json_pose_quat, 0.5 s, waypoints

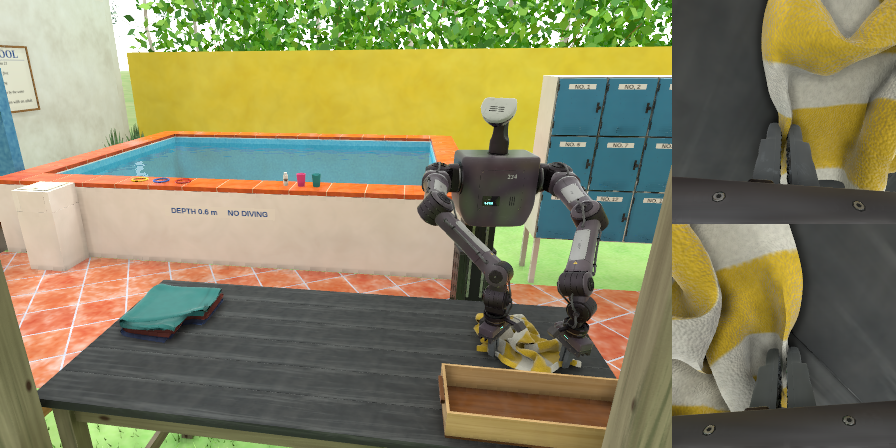R 529 -101 16, -8 9 -99, 68 -72 -12, 5. L 584 102 16, -11 -3 -99, -95 -29 12, 5. Base. Camera 1779 -574 898, -94 -3 -34, -3 100 -1
{"right": {"position": [0.529, -0.101, 0.016], "rotation": [0.054, -0.928, -0.368, 0.020], "gripper": 0.005}, "left": {"position": [0.584, 0.102, 0.016], "rotation": [0.046, 0.802, -0.595, -0.037], "gripper": 0.005}, "base": [0.000, 0.000, 0.000]}

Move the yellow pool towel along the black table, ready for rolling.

{"right": {"position": [0.532, -0.089, 0.047], "rotation": [0.042, -0.887, -0.460, 0.012], "gripper": 0.004}, "left": {"position": [0.566, 0.128, 0.048], "rotation": [0.036, 0.779, -0.625, -0.026], "gripper": 0.004}}
